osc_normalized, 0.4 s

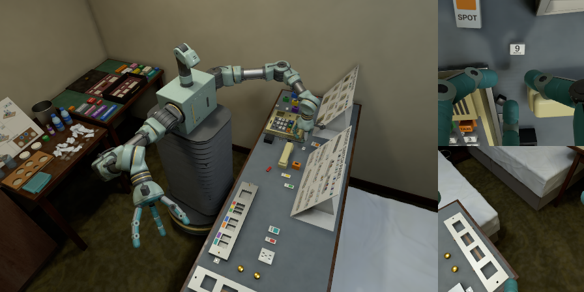R 485 -684 436, 76 -43 -49, -64 -63 -44, 142, tips 0 -82 147, 71 41 147, -71 41 147. L 578 256 75, -1 0 -100, 56 -83 -1, 32, tips 0 24 146, 21 -12 146, -21 -12 146. Base. Camera 876 -893 1182, -42 56 -71, 83 56 -6

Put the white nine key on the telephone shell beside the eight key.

[-0.001, 0.000, 0.001, 0.000, 0.000, 0.000, -1.00, 0.000, 0.000, 0.000, 0.000, 0.000, 0.000, 0.000, 0.000, 0.000, 0.037, -0.013, -0.108, -0.008, -0.007, -0.013, 0.55, 0.000, 0.000, 0.000, 0.000, 0.000, 0.000, 0.000, 0.000, 0.000, 0.000, 0.000, 0.000]
